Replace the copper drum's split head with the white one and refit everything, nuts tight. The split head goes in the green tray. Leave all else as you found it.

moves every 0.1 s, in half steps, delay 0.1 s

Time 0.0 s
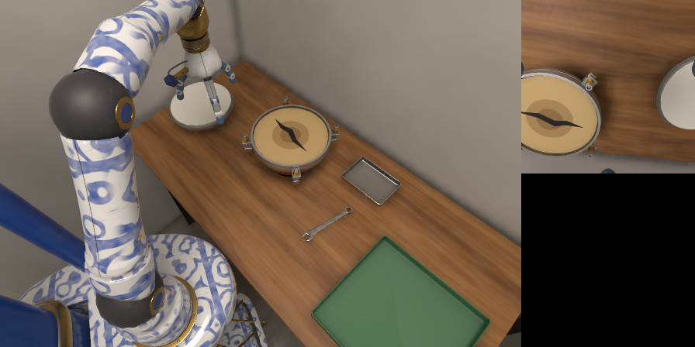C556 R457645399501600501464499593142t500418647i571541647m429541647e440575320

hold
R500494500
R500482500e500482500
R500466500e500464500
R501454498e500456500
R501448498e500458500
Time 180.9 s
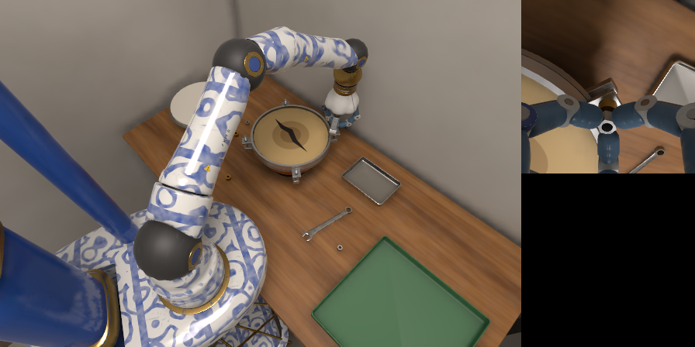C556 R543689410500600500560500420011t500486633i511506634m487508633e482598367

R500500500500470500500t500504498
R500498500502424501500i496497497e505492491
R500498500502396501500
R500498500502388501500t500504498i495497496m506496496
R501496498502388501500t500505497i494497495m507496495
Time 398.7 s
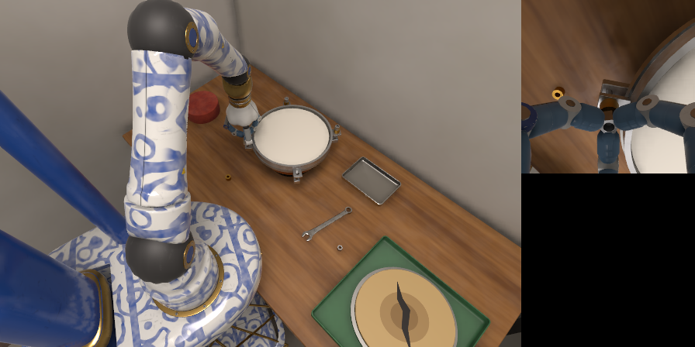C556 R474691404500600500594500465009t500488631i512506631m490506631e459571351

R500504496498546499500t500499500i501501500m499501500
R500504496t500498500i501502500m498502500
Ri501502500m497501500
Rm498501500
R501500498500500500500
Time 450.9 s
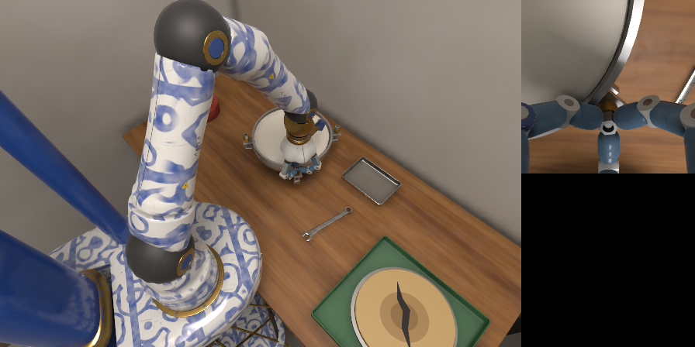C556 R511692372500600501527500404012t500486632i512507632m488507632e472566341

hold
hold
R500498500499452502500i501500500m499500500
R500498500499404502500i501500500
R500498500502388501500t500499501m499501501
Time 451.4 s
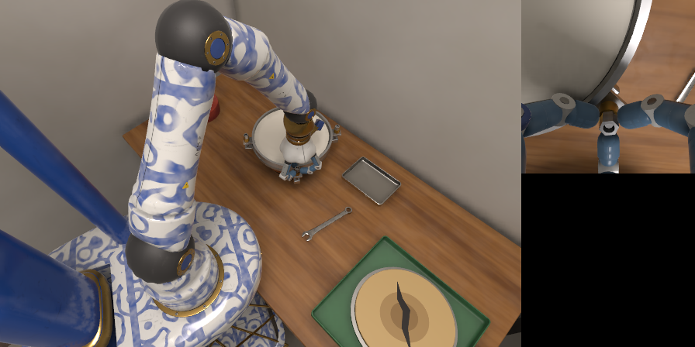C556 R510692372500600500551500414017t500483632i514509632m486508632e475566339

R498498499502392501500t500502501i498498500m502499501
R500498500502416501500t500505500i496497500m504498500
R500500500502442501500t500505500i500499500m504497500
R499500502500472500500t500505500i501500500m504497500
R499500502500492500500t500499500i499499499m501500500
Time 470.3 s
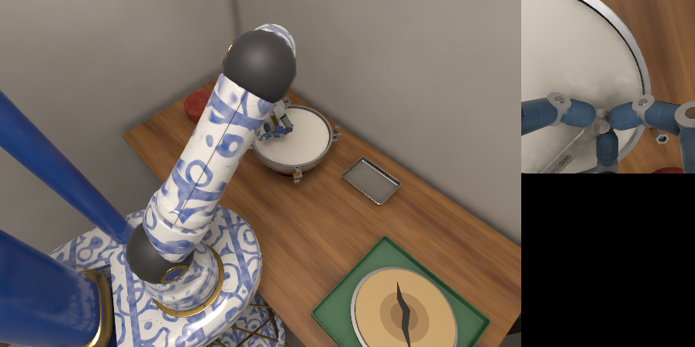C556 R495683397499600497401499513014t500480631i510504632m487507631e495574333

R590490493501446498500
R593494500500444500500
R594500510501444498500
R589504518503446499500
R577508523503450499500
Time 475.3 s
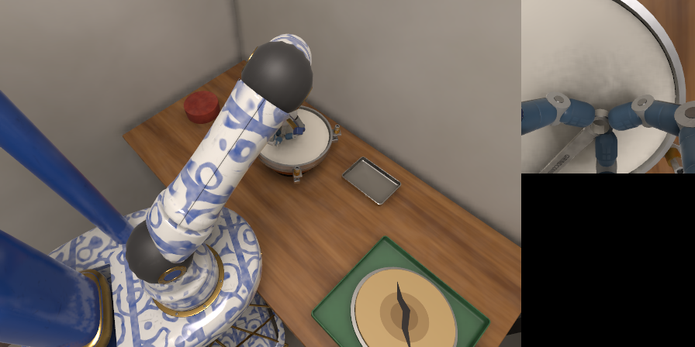C556 R500687397500600497400500500014t500480631i510504631m486506631e499578334

R526454480502490501500
R549452473500488500500
R570458465500486500500
R582468456500484500500
R591476449500484500500
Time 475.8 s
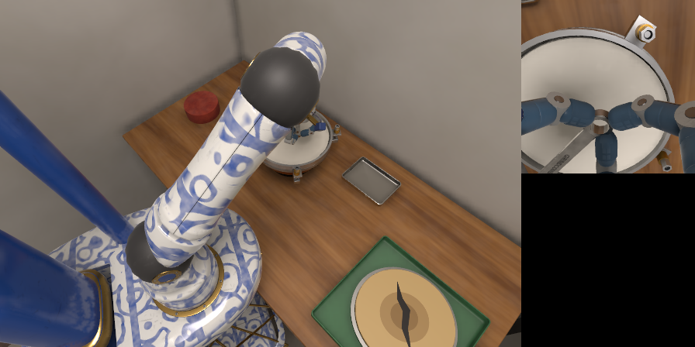C556 R515676387501600497401500488014t500480631i510504631m486506631e501573320

R593482449500484500500
R596490448500484500500
R596496448501484498500
R595500447499484497500
R592506448499484497500
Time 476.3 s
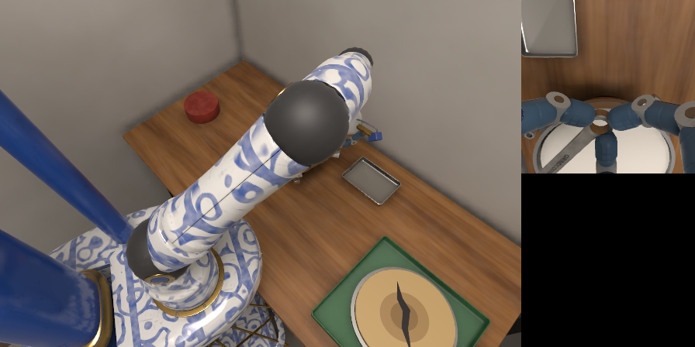C556 R538673374501600498403500474014t500480631i510504631m486506631e507575311

R586514453500486500500
R565530464500490500500
R539544477501492498500
R518546490
R505540496
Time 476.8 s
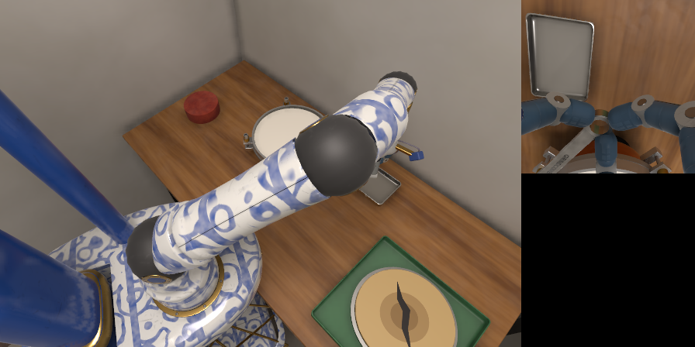C556 R555680365501600497407500463015t500480631i510504631m486506631e515583305

R500522500
R499506502
hold
hold
R501508505500492500500
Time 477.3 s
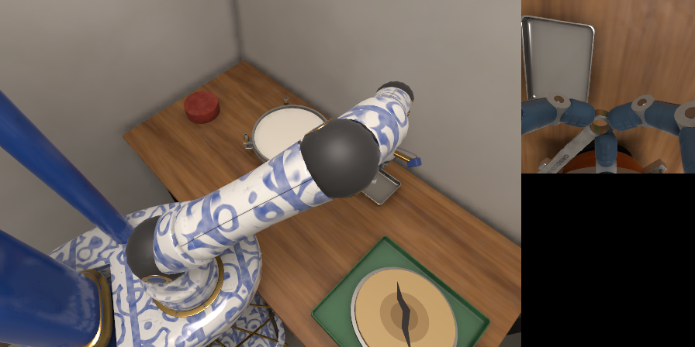C556 R556685365501600498407500463015t500480631i510504631m486506631e517585305

R503516514500486500500
R501518517500486500500
R497514517500488500500
R491506518
R488502521501498498500
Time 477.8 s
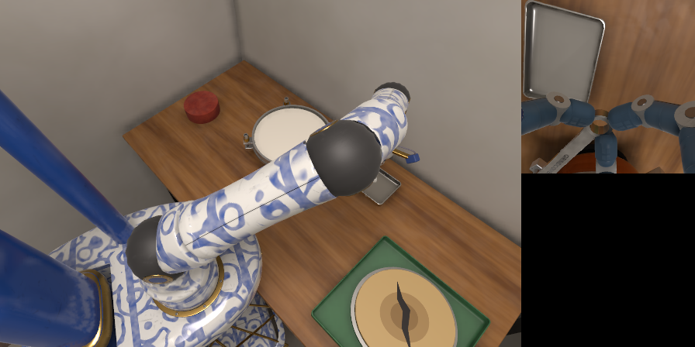C556 R555689369501600497411500454015t500480631i510504631m486506631e518589309

R486500520
R488498516
R493498512
Re503506499
hold
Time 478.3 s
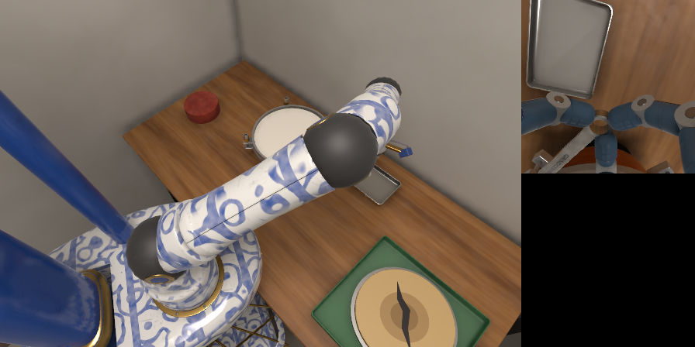C556 R553689372502600497412501453015t500480631i510503631m486506631e518589311

hold
R486498496500510500500
R469500493500522500500
R455498494500532500500
R446498496499538502500
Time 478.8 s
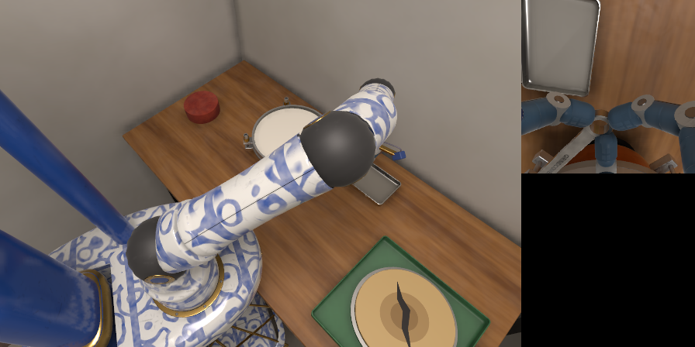C556 R547689371502600497406501467015t500480631i510503631m486506631e516586310

R440498499501544503500
R436498506501546503500
R436498510499546502500
R436500518499548502500
R437500523499548502500
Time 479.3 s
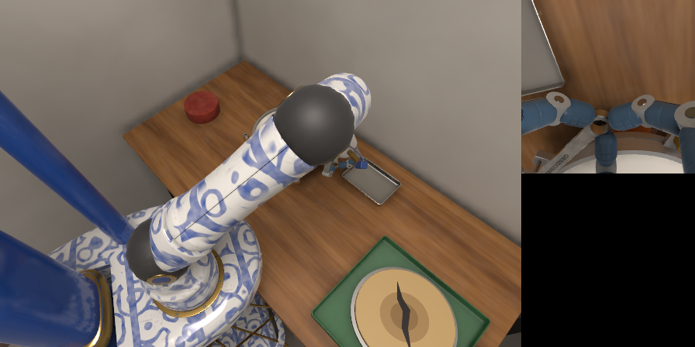C556 R533689372501600496400501505015t500480631i510503631m486506631e509579313

R439498529499546502500
R443498533500546500500
R444500539502548501500
R447500543501546503500
R451500547499546502500
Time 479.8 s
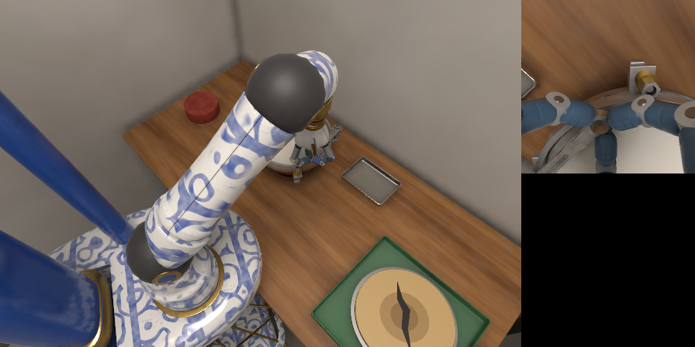C556 R517689380499600497413501549015t500480631i510503631m486506631e501574322

R456500551500548500500
R459498553502548501500
R463500557501548503500
R467500559499546502500
R473500561500546500500
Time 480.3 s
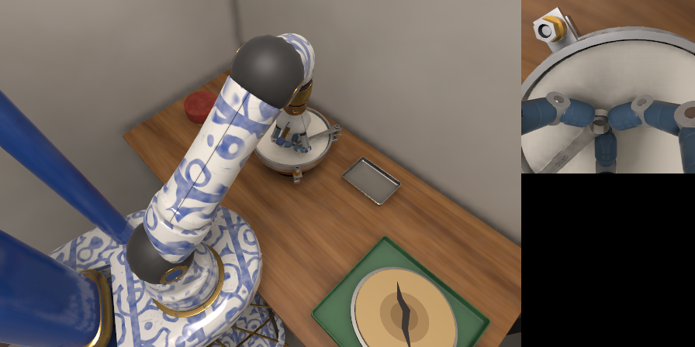C556 R507689393497600497443500582015t500480631i510503631m486506631e496575333

R478500561500546500500
R482500557500544500500
R487500553503538499500
R491500539503528499500
R493498531500520500500
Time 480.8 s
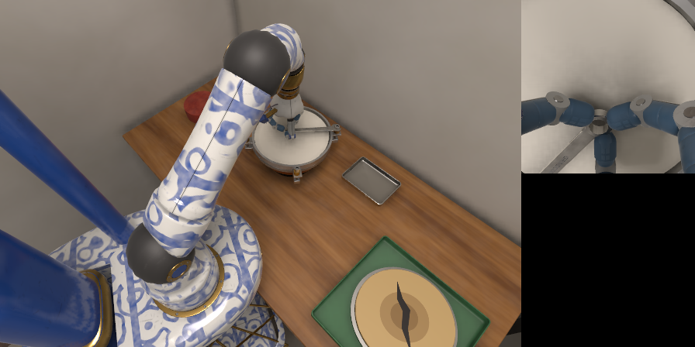C556 R504689408497600499478500598015t500479631i509502631m485506631e492580344

hold
R494500510
Rt501518487i491492492
hold
R493500503
R493498491503492499500
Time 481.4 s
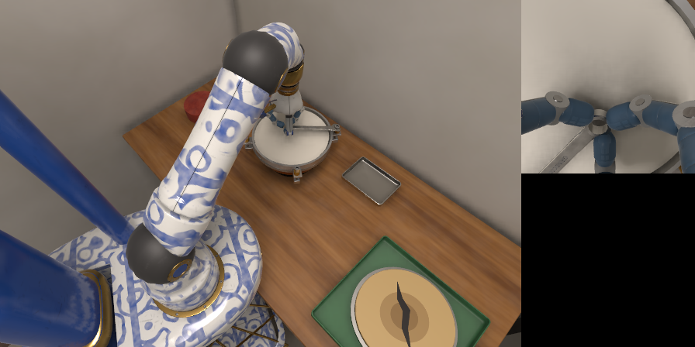C556 R503689410496600499484501599015t500479631i509502631m485505631e491582346

R494498483502484501500
R493498484500486500500
R491498492t501519486
R480498490500500500500
R470498487
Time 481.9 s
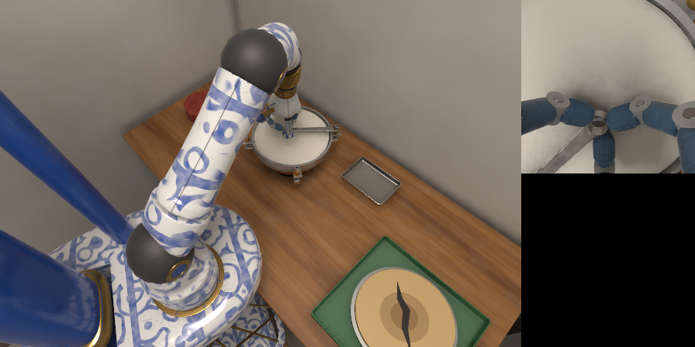C556 R501689407496600499476500597015t500480631i509503631m484506631e490579344

R468490488
R472480488
R479468488500502500500
R480456483500504500500
R469454470498506499500
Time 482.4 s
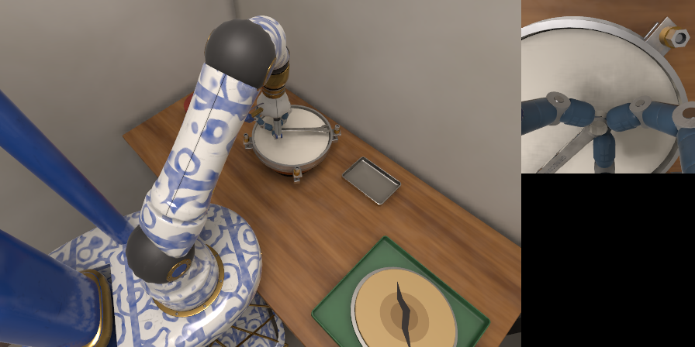C556 R493682403497600500478499598015t500480631i509503631m484506631e485572339

R454460456497510501500i492492492m509487489
R439468445499510502500
R432478438500510500500
R429486435498510499500
R429492435497510501500
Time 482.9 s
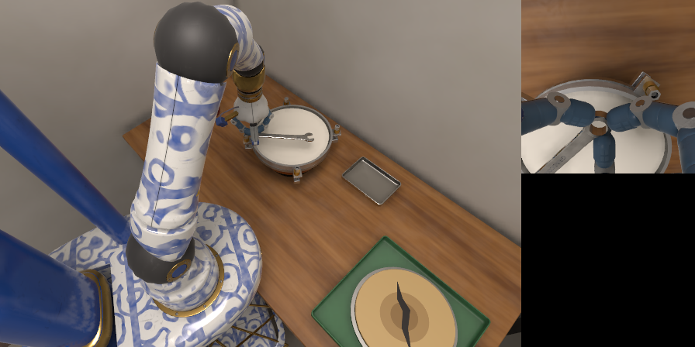C556 R479675390497600500487499599015t500480631i508503631m484506630e476562330

R430502437499510502500
R437512442499510502500
R455528459499508502500
R476542478
R491544492497502501500
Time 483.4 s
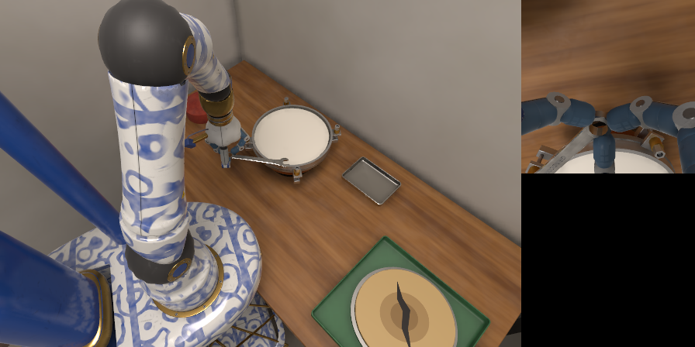C556 R463679376496600501495499600015t500480631i508503631m484506630e466555322

R498536496
R498518499
R500504500
hold
hold
R507506492502492501500
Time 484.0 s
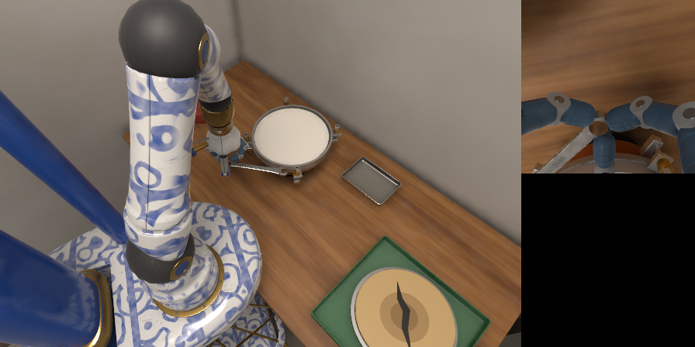C556 R463686375496600500496500600015t500480631i508503631m484506630e468558328

R514512488502484501500
R518510490501484503500
R518508492501488503500
R522506499500492500500i493492493m510487489
R524502503
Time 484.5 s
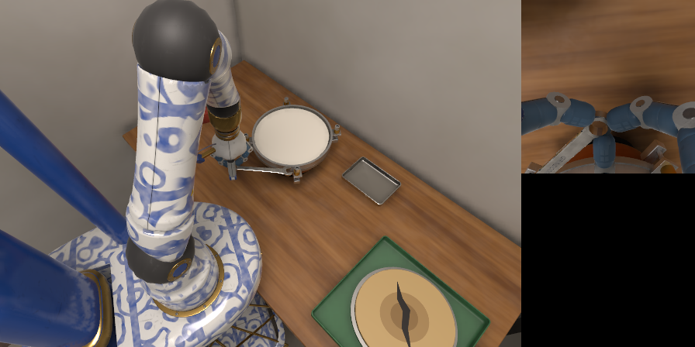C556 R467688373494600500484499599015t500480631i508503631m484506630e473560328

R525500505
R520498505
R512498503
hold
R500500500
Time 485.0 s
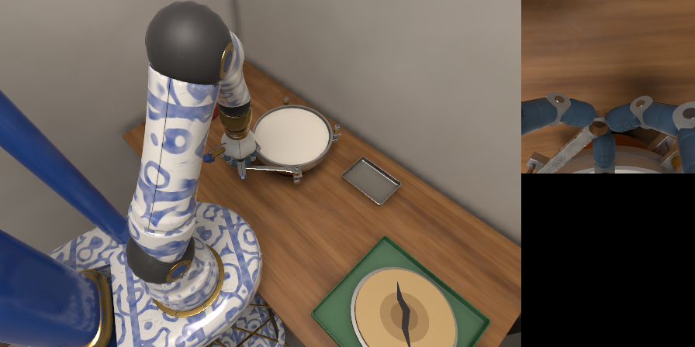C556 R472688374494600499483500599015t500480631i508503631m484506630e475560328

hold
R501500503501502498500
R502498513500510500500
R504498528500520500500
R508500542500530500500
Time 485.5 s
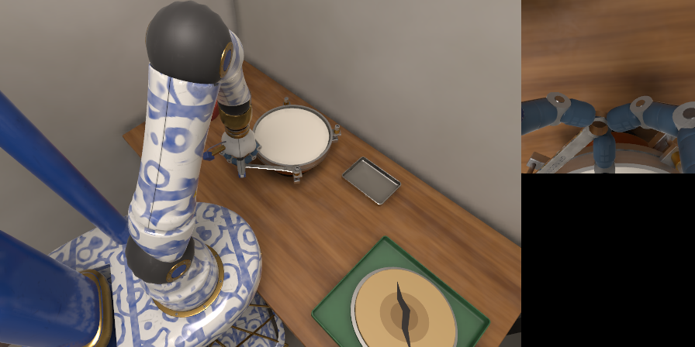C556 R472688377494600500491499600015t500480631i508503631m484506630e475561329

R511500551500538500500
R518500555500544500500
R525500557499546497500e508518530
R530500555499548497500e509520528
R535500551501548498500e505520526
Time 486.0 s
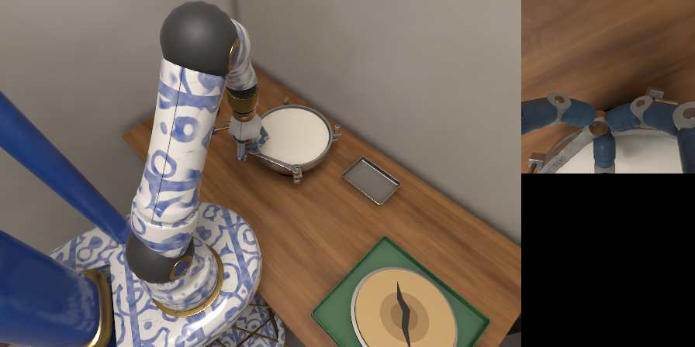C556 R476688391495600501528500596015t500480631i509503631m484506630e476565336

R540500547500548500500e505518524
R546500544501546498500
R551500540501546498500
R554500534501548498500
R557500529501548498500
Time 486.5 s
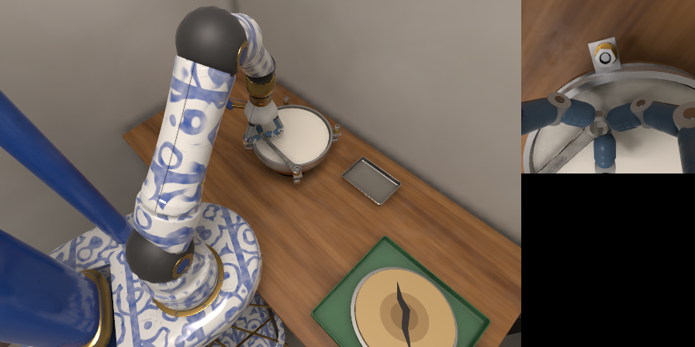C556 R489688405496600504570500571015t500480631i509503631m484506630e478572344

R560500524501548498500
R563500519500548500500
R565500513498548499500
R567500505499548497500
R568500499501548498500i493491493m511486488
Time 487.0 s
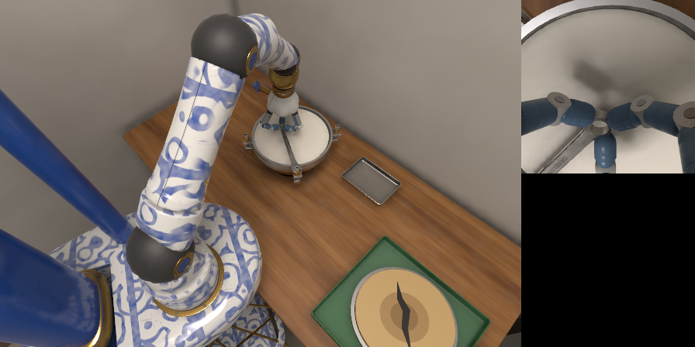C556 R505688411498600505594500533015t500480631i509503631m485506630e481577349

R570500493500548500500
R567500486498546499500
R557500483498540499500
R550502479498536499500
R540502480498528499500
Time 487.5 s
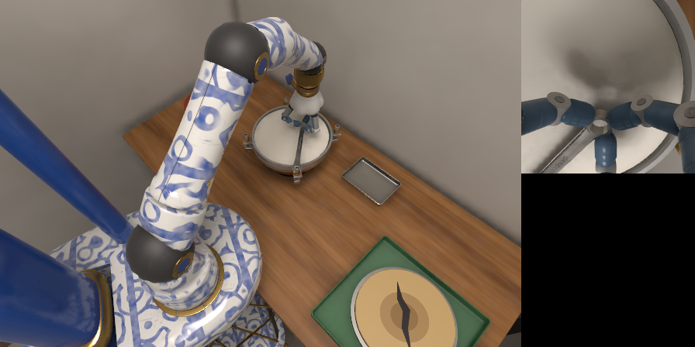C556 R520688410500600506600500496015t500480631i510503631m485506630e484580350

R527500481498518499500
R516500484
R505500487498502499500
hold
R502500489
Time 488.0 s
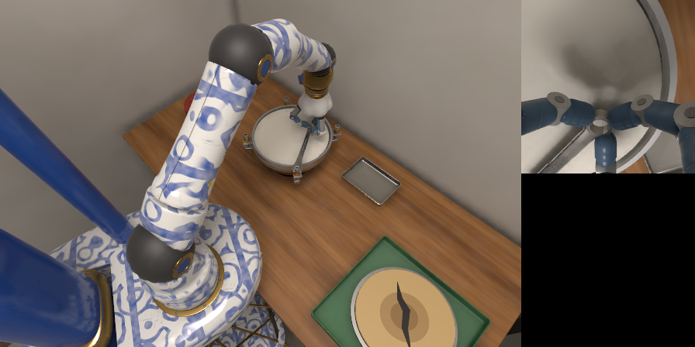C556 R524688409502600506599499483015t500480631i510503631m485506630e486581350

R499500490500498500500
R490500494500490500500
R479500497498482499500
R483500497497486501500
R491500499
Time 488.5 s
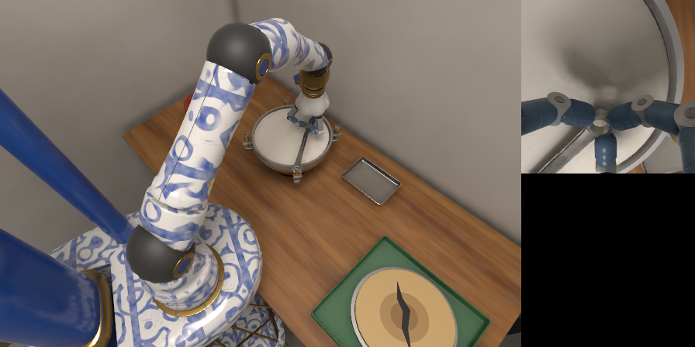C556 R522688410502600506600499491015t500480631i510503631m485506630e485581350

R497500512
R498500527500498500500
R499492532
R497482528500496500500
R480480518500488500500
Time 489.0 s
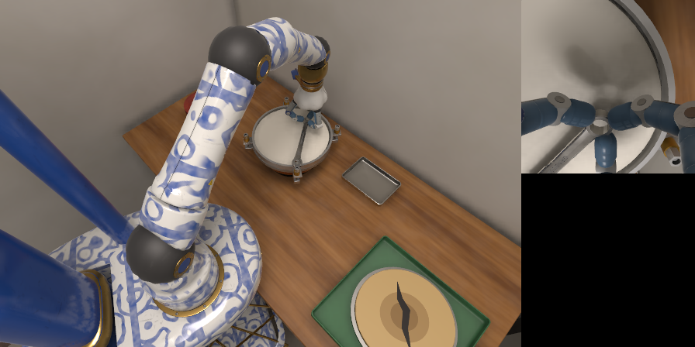C556 R521687415501600506600499492015t500480631i510503631m485506630e485584353

R461480511500476500500
R444482508500466500500
R432486504500458500500
R425488497500454500500
R419490491499450502500
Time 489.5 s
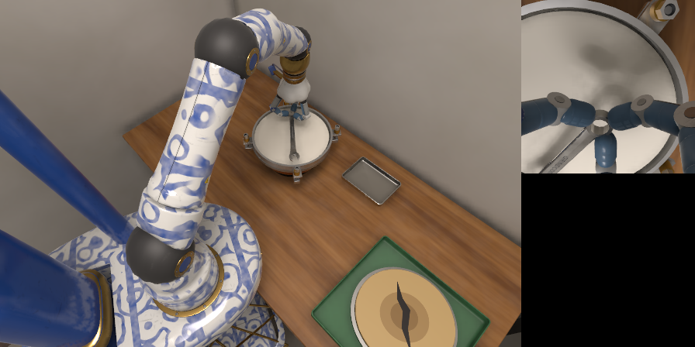C556 R508683418500600506598499522015t500480631i510503631m485506630e480580352

R417494483499448502500
R419500475499448502500
R425502469499450502500
R433506465499454502500
R444508464499460502500
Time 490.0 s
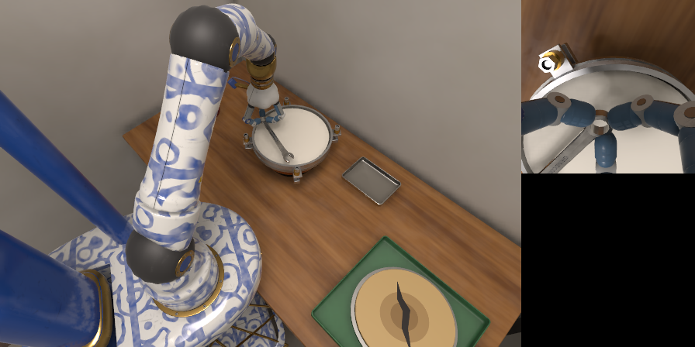C556 R484683411497600505573499568015t500480631i510503631m485506630e473571346

R456508469499466502500i492492494m510486489
R467510473500474500500
R477512479500482500500
R487508487499490502500
hold
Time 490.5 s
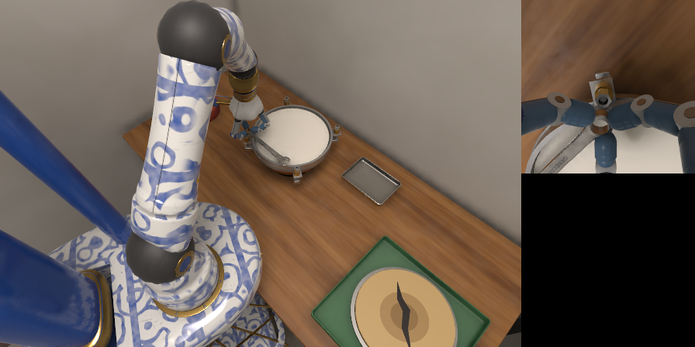C556 R476686405496600504557499582015t500480631i510503631m485506631e472569344

hold
hold
R508504495502500497500
R512508491505500496500
R516508489507500497500
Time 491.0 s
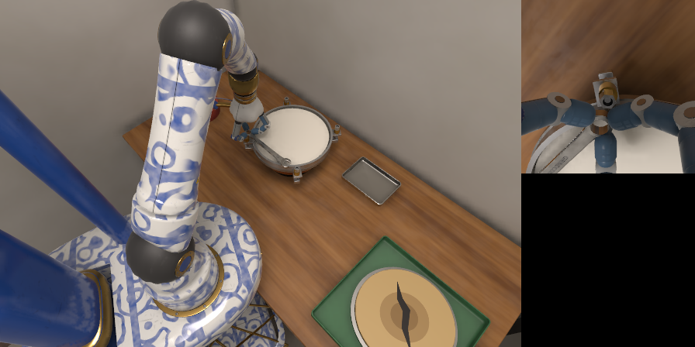C556 R477687404497600505557498582015t500480631i510503631m485506631e472569344

R519506488
R518502490
R520500491
R518500490
R515500490
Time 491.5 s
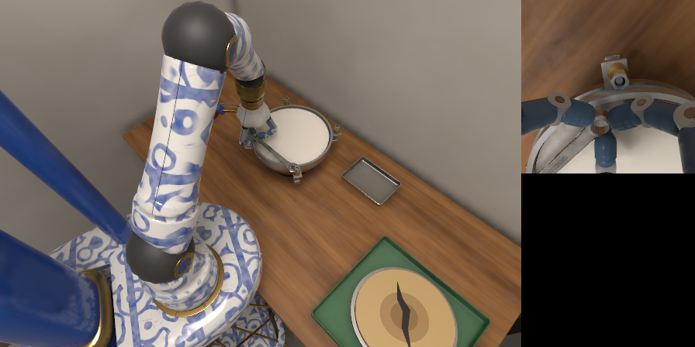C556 R482688401497600507557495582015t500480631i509503632m485506631e474568342

R510498494
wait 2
R500500500
R502500501
R509500508501508498500
R519500516501520498500
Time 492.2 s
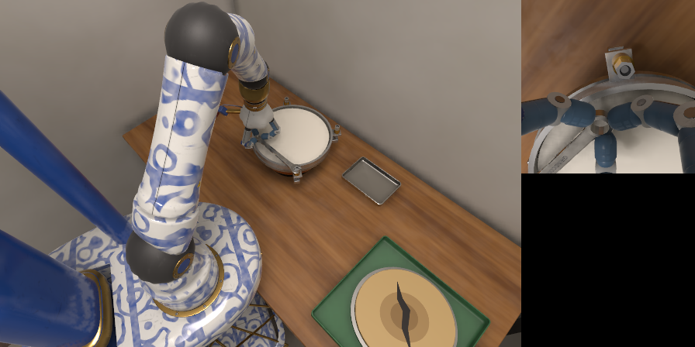C556 R484688400497600507557496582015t500480631i509503632m485506631e475568341

R531500523498528499500
R539498528498534499500
R548498529501540498500
R554498527501542498500
R557498525501544498500
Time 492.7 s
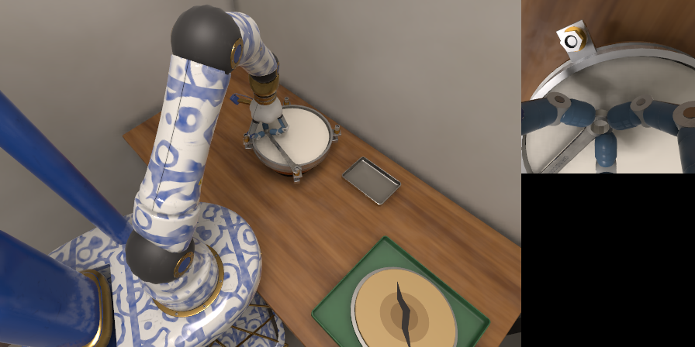C556 R492688406500600507577496564015t500480631i510503632m485506631e476571345

R559500521501544498500
R555500514501538498500t500518486i492493492m510485487
R546498509501532498500
R536498505501524498500
R528498503501516498500
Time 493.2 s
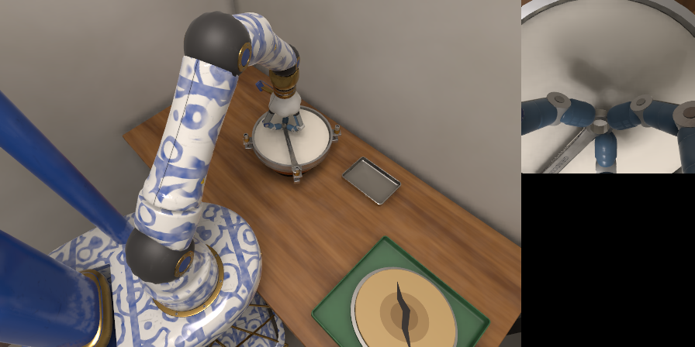C556 R506688411502600507596496529015t500480631i510503632m485506631e479576349

R518498501499508497500
hold
R507498500
hold
R504498500
R494498499500490500500
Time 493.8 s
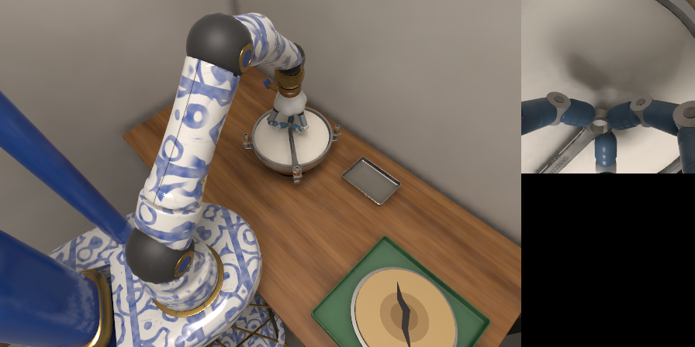C556 R508688411503600507597495524015t500480631i510503632m485506631e479577350

R483498497500482500500
R487498499
R491498504500496500500
R490500517
R486498531
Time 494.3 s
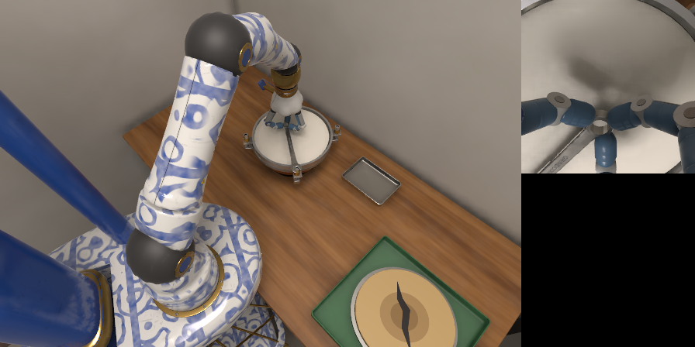C556 R505688413503600507595495532015t500480631i509503631m485506631e478577350

R485490533
R485482526
R483468518500496500500
R475458515500492500500
R454458522500490500500
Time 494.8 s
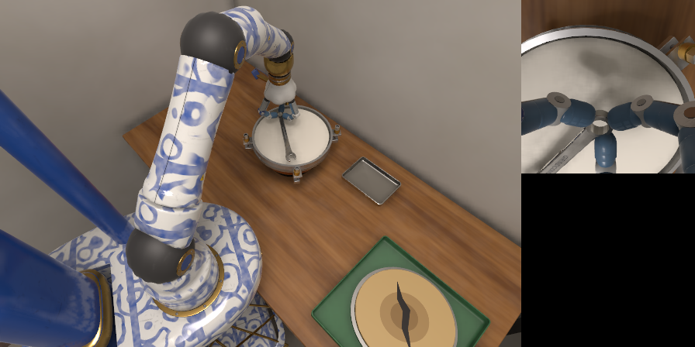C556 R501683419502600507594495534015t500480631i509503631m485506631e476577352

R437464532500488500500
R423474540500488500500
R416480543500486500500
R411486545500486500500
R411492545500486500500
